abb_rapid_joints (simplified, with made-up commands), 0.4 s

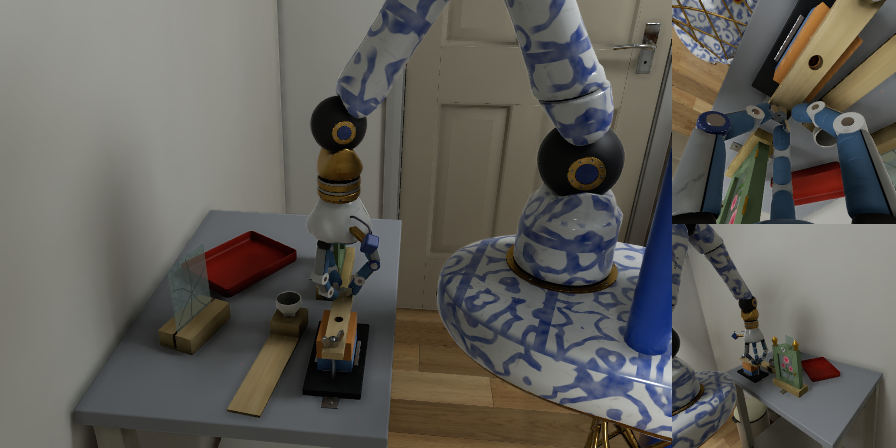R joints -15 17 15 131 -8 33 14, 356 155 92, 0 0 -100, 93 36 0, 19, tips 0 -20 147, 15 9 146, -14 5 144. Torso joints 525. Base. Camera 29 888 608, 37 -81 -46, -91 -41 0
MoveAbsJ [-14.7,17.1,14.6,131.1,-8.1,32.8,14.5], v10, fine, tool0;
g_MoveTo 18.7;
Set_thumb [0.0,-20.1,146.6];
Set_index [15.4,8.7,145.6];
Set_middle [-13.5,4.6,144.4];
Set_torso [525.3];
Set_base [0.0,0.0,0.0];

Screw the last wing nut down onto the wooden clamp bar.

MoveAbsJ [-16.5,18.7,15.7,128.3,-9.2,33.8,14.1], v60, fine, tool0;
g_MoveTo 49.3;
Set_thumb [0.0,-34.8,146.1];
Set_index [25.4,14.7,146.6];
Set_middle [-27.4,16.7,146.5];
Set_base [0.0,0.1,0.0];
